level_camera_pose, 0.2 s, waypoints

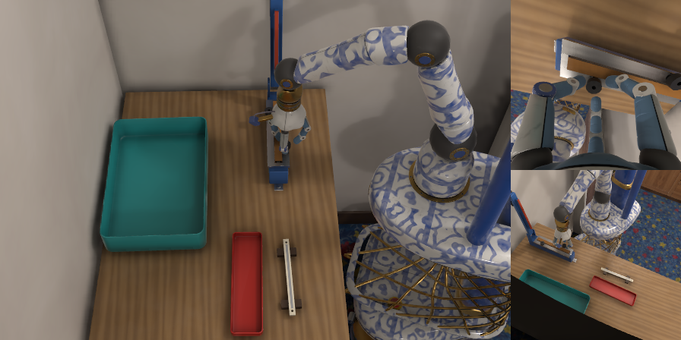R 59 1360 1104, -1 100 0, 23 0 97, 35, tips 0 -26 146, 22 13 147, -22 13 147. Camera 1448, -1 80 60, 100 2 0
R515840526499600500523500597035t500500500i500500500m500500500

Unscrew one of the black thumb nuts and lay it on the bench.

R515840526499600500523500597036t500500501i501501500
